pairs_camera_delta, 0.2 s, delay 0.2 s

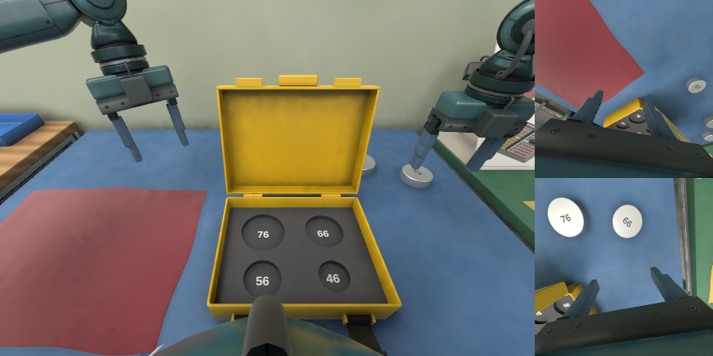R 323 -28 400, 1 75 67, 100 5 -7, 90. L -190 -57 392, 16 85 50, 83 -39 40, 70. Base. Head 0 42. Camera 1184, 0 -74 -67

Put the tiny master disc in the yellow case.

R: position x=+32 y=-27 z=+70 rotation rx=+0.6 ry=-3.1 rz=-3.4 | L: position x=+35 y=-44 z=+78 rotation rx=-6.5 ry=-4.5 rz=-10.3 | head pan=+0.0 tilt=-0.1
